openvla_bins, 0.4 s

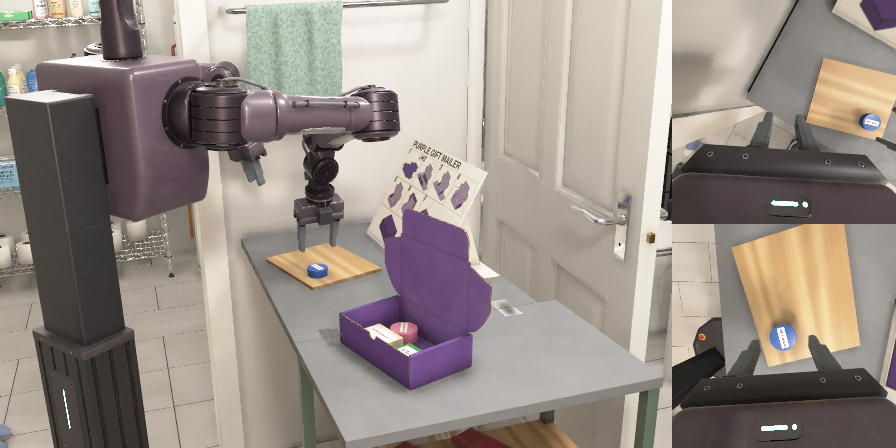R -45 47 1835, -5 86 50, 92 -15 36, 69. L -210 -118 1981, 23 81 54, 67 27 -69, 32. Base. Camera 716, -4 -95 -32

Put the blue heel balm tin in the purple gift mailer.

129 130 129 128 128 128 161 128 128 128 128 128 128 73 128 128 128
